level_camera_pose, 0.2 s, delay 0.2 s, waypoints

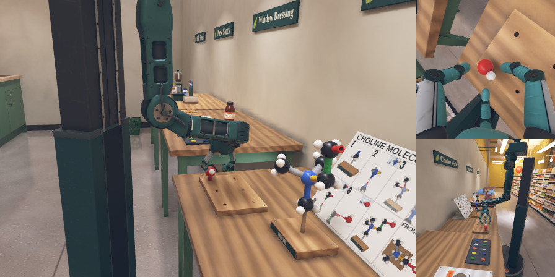R 32 390 1089, -22 86 46, 27 51 -82, 66, tips 0 -42 152, 36 21 153, -36 21 153. Base. Camera 489, 1 26 97, 100 -2 0
R508597522478586546527551418066t500500500i500500500m500500500 B500500500

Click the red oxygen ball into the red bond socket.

R507601524479586547526551418056t500505500i496497500m504497500
